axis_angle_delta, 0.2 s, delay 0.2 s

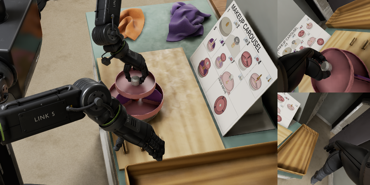R 464 -318 378, 0 0 -100, 100 0 0, 81, tips 13 -10 103, 18 89 104, 3 90 105, -11 90 102, -24 88 86. L 415 163 148, -2 0 -100, -100 -2 2, 23, tips 13 -22 104, 20 -58 105, 5 -56 105, -9 -34 51, -17 -33 46. Base. Camera 516 -969 1205, -6 71 -70, 100 8 0

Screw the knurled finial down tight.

right position: -0.1 -0.1 0.0; rotation: -0.76 -0.59 -0.26 0.1
left position: -0.1 0.1 -0.1; rotation: 0.00 0.00 -1.00 42.8; gripper: 0.8; thumb: 0.1 -1.3 -0.3; index: -0.1 0.9 -0.2; middle: 0.0 0.8 -0.3; ring: 0.0 0.0 -0.3; little: 0.0 0.0 -0.1
base: 0.0 0.0 0.0
